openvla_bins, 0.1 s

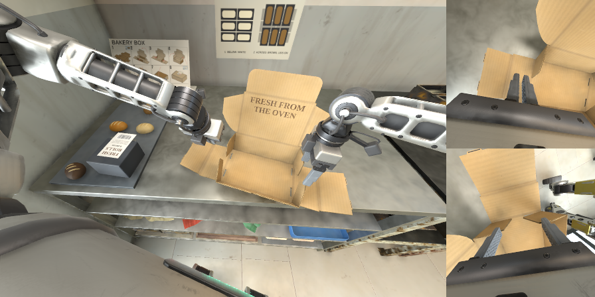R 250 62 450, -3 71 70, -32 66 -68, 84. L -39 -31 506, 19 27 94, 94 21 -25, 8. Base. Head 19 49. Camera 479, 0 -66 -75

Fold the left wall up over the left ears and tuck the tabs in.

128 128 130 128 128 128 179 113 126 129 114 128 129 14 128 128 128 128 128
